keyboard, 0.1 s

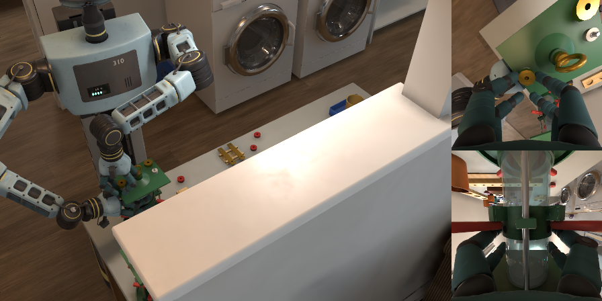R -280 1188 989, 79 27 55, -57 0 82, 70, tips 18 -42 131, 19 44 131, -19 40 131, -19 -39 131. L -319 1100 943, 0 100 0, 100 0 4, 21, tips 19 19 131, 19 -19 131, -19 -12 129, -19 12 129. Base. Camera 1343, -1 71 70, 100 2 0

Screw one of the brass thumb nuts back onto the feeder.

R> x15 L> a4 w1 e12 x16 middle 0 0 1 ring 0 0 1
